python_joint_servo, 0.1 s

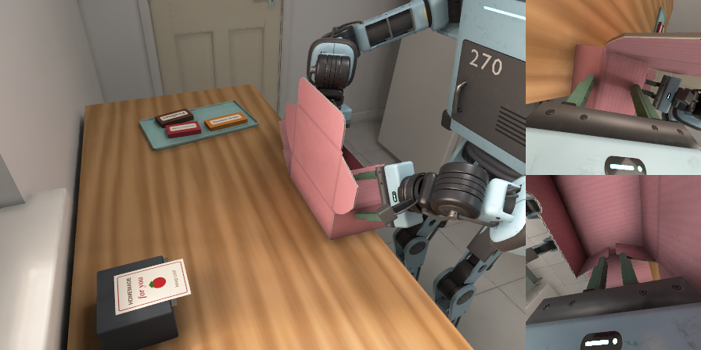R joints 78 22 -69 89 65 -98 -27, 491 -97 936, 2 1 -100, 100 -4 2, 23. L joints 56 42 -50 98 88 -53 39, 514 112 961, 25 -77 -59, -3 -62 79, 67. Torso joints 493. Base. Camera 898 571 1434, -28 -75 -60, -94 34 1
right.servo_j([1.353, 0.389, -1.207, 1.561, 1.137, -1.718, -0.474])
right.gripper.move(0.023)
left.servo_j([0.983, 0.725, -0.867, 1.715, 1.534, -0.928, 0.680])
left.gripper.move(0.067)
torso.move(0.493)
base.move(0.000, 0.000, 0.000)

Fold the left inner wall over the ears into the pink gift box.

right.servo_j([1.344, 0.390, -1.217, 1.550, 1.132, -1.712, -0.481])
right.gripper.move(0.025)
left.servo_j([1.093, 0.678, -1.009, 1.788, 1.130, -1.012, 0.973])
torso.move(0.492)
